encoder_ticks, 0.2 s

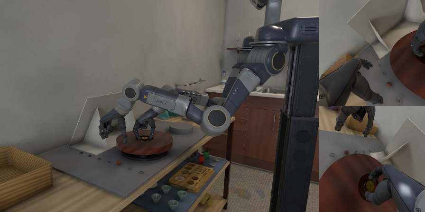R joints -41 42 8 60 -18 -68 21, 568 117 88, -1 0 -100, 97 24 -1, 37, tips 14 21 124, 24 73 125, 6 73 125, -10 40 63, -22 40 56. L joints 37 51 -39 64 43 -70 -20, 642 300 137, 0 0 -100, -95 32 0, 92, tips 15 7 124, 24 -101 126, 6 -101 125, -10 -40 66, -22 -39 60. Torso joints 650. Base. Camera 269 1132 455, 22 -96 -20, -97 -22 1
1583,2528,2138,2733,1844,1279,2289,37,14,21,124,24,73,125,6,73,125,-10,40,63,-22,40,56,2468,2631,1603,2773,2540,1246,1817,92,15,7,124,24,-101,126,6,-101,125,-10,-40,66,-22,-39,60,650,0,0,2048

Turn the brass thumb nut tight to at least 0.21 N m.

1656,2532,2129,2727,2075,1296,1912,37,14,21,124,24,73,125,6,72,125,-10,40,65,-21,40,58,2468,2631,1603,2771,2540,1247,1816,93,15,7,124,24,-100,126,6,-101,125,-10,-41,66,-21,-39,59,650,0,0,2048
